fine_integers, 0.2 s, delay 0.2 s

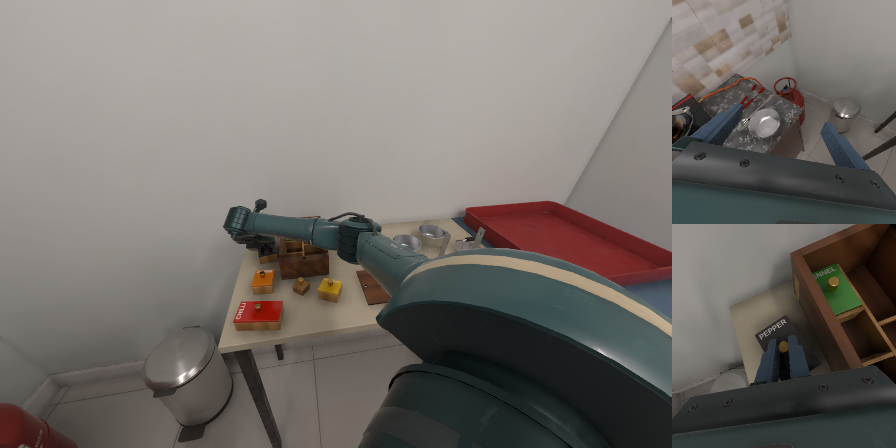R 663 -389 54, 40 -50 -77, -77 -63 0, 14. L 316 372 404, 86 11 -50, -11 -92 -38, 110. Base. Head -50 31. Camera 87 -69 496, 55 -66 -51, -77 -64 0
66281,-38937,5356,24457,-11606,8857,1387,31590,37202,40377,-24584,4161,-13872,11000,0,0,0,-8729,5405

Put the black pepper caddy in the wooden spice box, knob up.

66309,-38950,9186,24301,-11793,8808,0,31581,37213,40376,-24583,4160,-13874,11000,19,13,1,-8733,5406
